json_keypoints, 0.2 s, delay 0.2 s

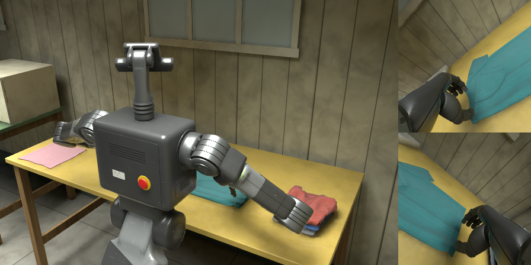R 385 -135 77, 26 0 -97, 97 1 26, 44, tips 15 17 124, 21 76 125, 4 77 125, -13 77 121, -28 78 109. L 384 235 77, 26 0 -97, -97 -1 -26, 44, tips 15 -17 124, 21 -76 125, 4 -77 125, -12 -77 122, -28 -79 109. Base. Camera -831 -707 905, 78 49 -39, 52 -85 -2
{"right": {"points": [354.3, -134.8, 193.3, 354.6, -135.1, 69.1, 416.4, -134.5, 85.8], "thumb": [15.2, 17.3, 124.1], "index": [20.9, 76.2, 125.2], "middle": [3.6, 76.6, 125.0], "ring": [-12.6, 77.1, 121.2], "little": [-27.6, 78.4, 109.0]}, "left": {"points": [352.7, 235.0, 193.2, 352.8, 235.2, 69.0, 414.8, 235.6, 85.6], "thumb": [15.0, -17.1, 124.4], "index": [20.7, -76.0, 125.1], "middle": [4.0, -76.7, 125.3], "ring": [-12.5, -77.0, 121.6], "little": [-27.7, -78.7, 109.1]}, "base": [0.0, 0.0, 0.000]}

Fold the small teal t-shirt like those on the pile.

{"right": {"points": [369.7, -136.8, 197.6, 366.8, -136.7, 73.4, 429.3, -136.2, 88.5], "thumb": [15.1, 17.4, 124.1], "index": [20.5, 76.5, 124.9], "middle": [3.6, 76.7, 125.0], "little": [-27.1, 78.3, 109.7]}, "left": {"points": [375.4, 228.3, 194.2, 373.0, 228.7, 70.0, 435.8, 229.1, 85.6], "thumb": [15.0, -17.2, 124.4], "index": [20.6, -76.5, 125.1], "middle": [4.2, -76.9, 124.6], "ring": [-12.0, -76.4, 121.4], "little": [-27.6, -78.7, 109.0]}, "base": [0.0, 0.1, 0.000]}
